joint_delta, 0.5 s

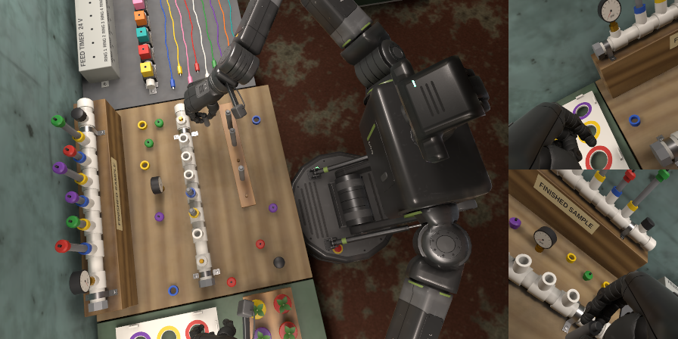R joints 129 55 -108 116 75 -71 65, 518 -216 149, 0 0 -100, 100 0 0, 8, tips 16 35 124, 24 59 125, 6 57 125, -10 40 59, -22 40 53. L joints 81 59 -46 98 73 -81 37, 575 303 162, 0 -24 -97, -100 0 0, 26, tips 15 -19 124, 15 -76 125, 6 -44 74, -10 -41 66, -21 -40 59. Torso joints 180. Base. Camera 464 193 991, -6 -27 -96, -98 19 0

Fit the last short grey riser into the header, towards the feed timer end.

R455343498364491534536492t500511497i500495498m500494498r500502497l500501498 L512507484503507507504499t500500500i500500500m500500500r500500500l500500499 B500500500
